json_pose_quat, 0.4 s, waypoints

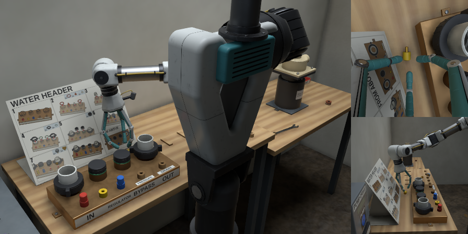R 566 -98 55, -20 -8 -98, -71 70 9, 36, tips 0 -25 200, 21 12 200, -21 12 200. Base. Camera -436 515 787, 67 -58 -47, -65 -76 1
{"arm": {"position": [0.566, -0.098, 0.055], "rotation": [0.109, 0.386, -0.916, -0.001], "gripper": 0.036, "thumb": [0.000, -0.025, 0.200], "index": [0.021, 0.012, 0.200], "middle": [-0.021, 0.012, 0.200]}, "base": [0.000, 0.000, 0.000]}

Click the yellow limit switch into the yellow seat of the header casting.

{"arm": {"position": [0.566, -0.101, 0.050], "rotation": [0.110, 0.383, -0.917, 0.001]}}
